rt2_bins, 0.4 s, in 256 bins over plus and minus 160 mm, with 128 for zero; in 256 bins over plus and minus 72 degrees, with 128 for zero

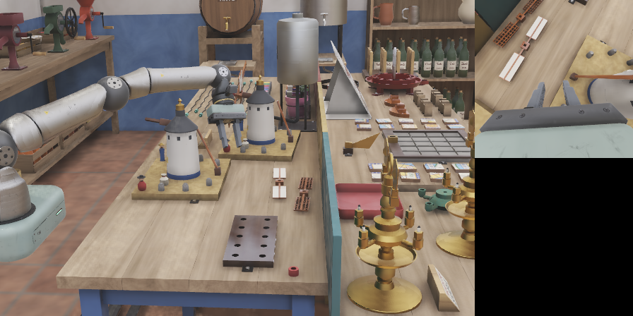R 584 420 100, 22 -51 -83, -84 -53 11, 36. Base. Camera 794 -1416 647, -10 95 -31, 99 10 -3

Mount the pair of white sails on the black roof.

0 149 134 134 127 132 157 171 128 128 128
